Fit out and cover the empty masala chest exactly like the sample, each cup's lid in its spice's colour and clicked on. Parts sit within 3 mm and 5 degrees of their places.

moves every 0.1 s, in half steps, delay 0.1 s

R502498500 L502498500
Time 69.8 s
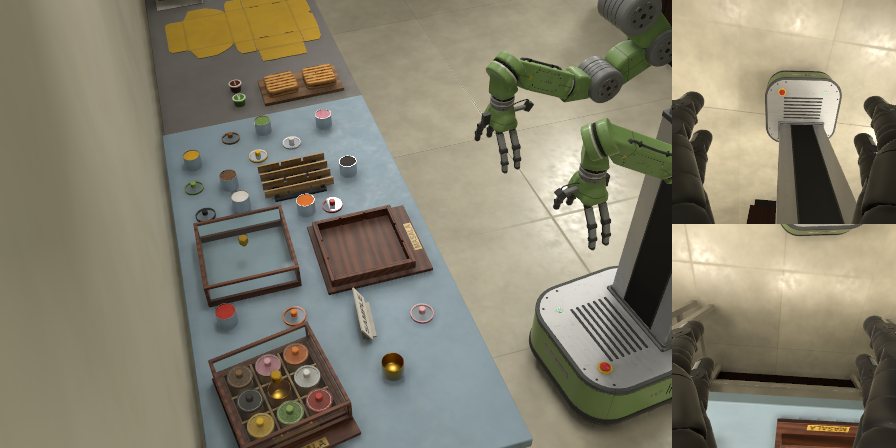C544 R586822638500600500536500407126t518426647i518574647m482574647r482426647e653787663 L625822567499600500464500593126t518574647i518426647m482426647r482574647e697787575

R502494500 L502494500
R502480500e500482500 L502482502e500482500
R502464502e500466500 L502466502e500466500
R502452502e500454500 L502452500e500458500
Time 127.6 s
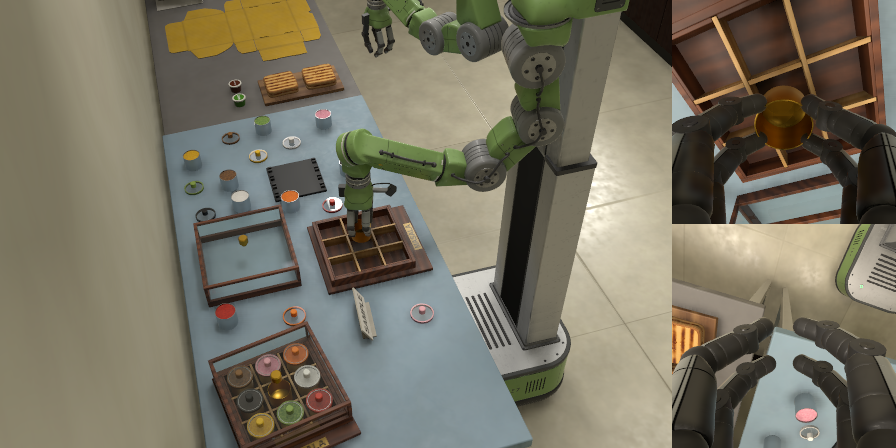C544 R511814761500600500554500416015t519484647i518516647m482515647r482485647e554767698 L493831581500600500488500401026t519521645i518478646m482478646r482524646e567788584

L502500498i501543474m501543474r501455473
Li501543474m501544474r501455473
Li501543474m501544474r501455473
Li501543474m501543474r501455473
Li501543474m501543474r501455473
Li501543474m501543474r501455473
L504508498i501543474m501544474r501455473
L504522498i501543474m501544474r501455473
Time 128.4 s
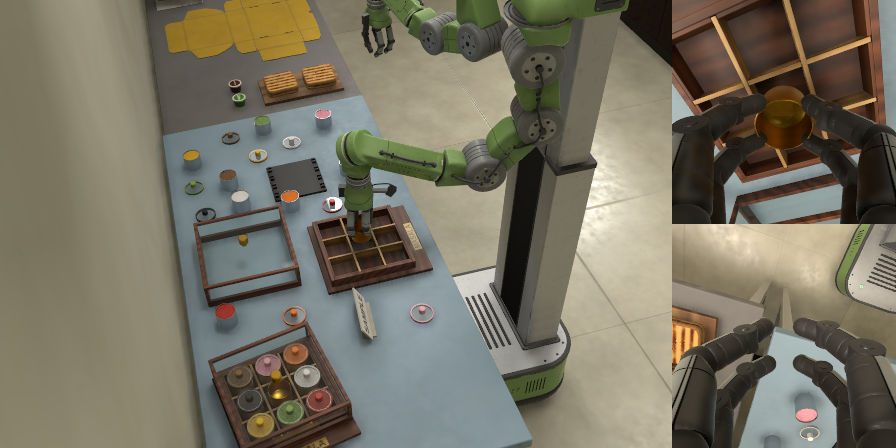C544 R511814761500600500554500416015t519484647i518516647m482515647r482485647e554767698 L493831581500600500488500401026t519521645i518478646m482478646r482524646e567789584

L504530500i502543474m501544474r501455473
L504530500i502543474m502543474r501455473
L502528498i502543474m502543474r502455473
L502522498i502543475m502544475r502455473
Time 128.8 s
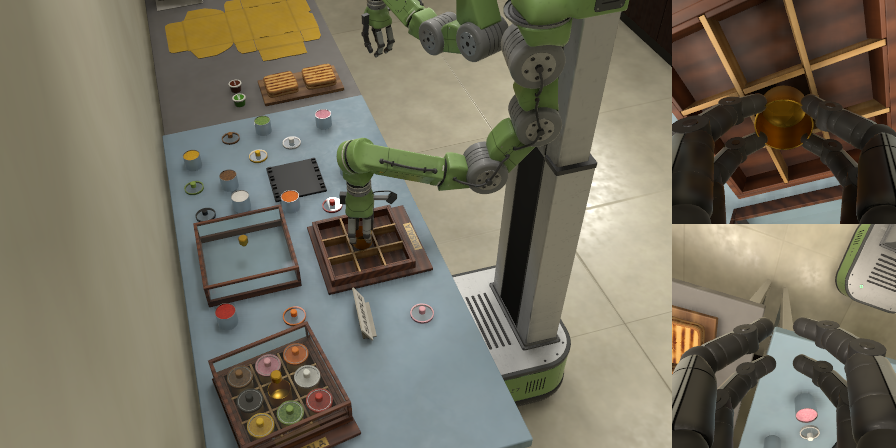C544 R511814761500600500554500416015t519484647i518516647m482515647r482485647e554767698 L493838581500600500488500401026t519521645i518478646m482478646r482524646e569791584

L502514500t499485494i501524490m501525490r501474490
Lt500501500i500501500m500501500r500499500
Li500499500m500499500r500501500
Lt500501500i500499500m500499500r500501500
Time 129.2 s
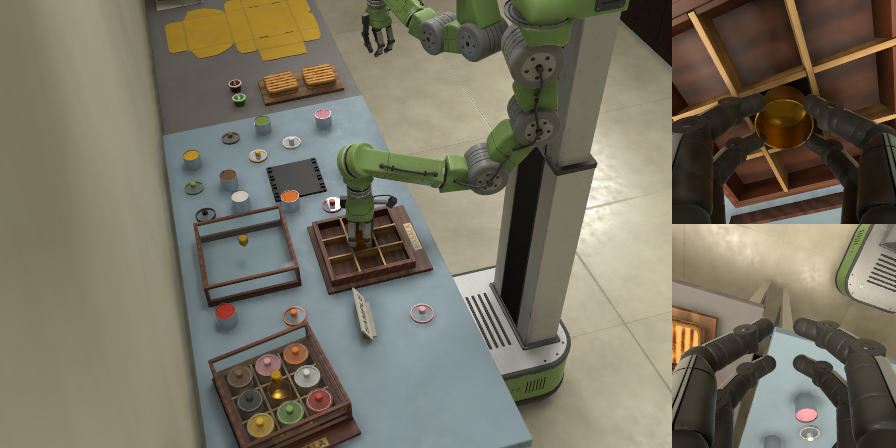C544 R511814761500600500554500416015t519484647i518516647m482515647r482485647e554767698 L493840581500600500488500401030t519523645i518477646m482476646r482525646e569791584

Lt500501500i500499500m500499500r500501500
L502500498t500502500i500498500m500499500r500501500
Lt500509500i500491500m500492500r500507500
Lt499511501i500490500m500490500r500509500
Lt499507501m500490500r500506500
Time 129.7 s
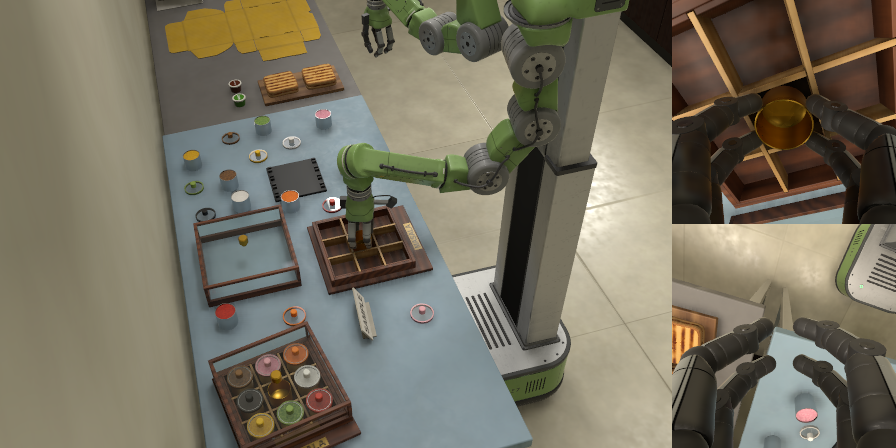C544 R511814761500600500554500416015t519484647i518516647m482515647r482485647e554767698 L493840581500600500488500401037t519526646i518473646m482473646r482528646e569791584

Li500497500
Lm500499500
Lm500502500r500499500
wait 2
L502482500
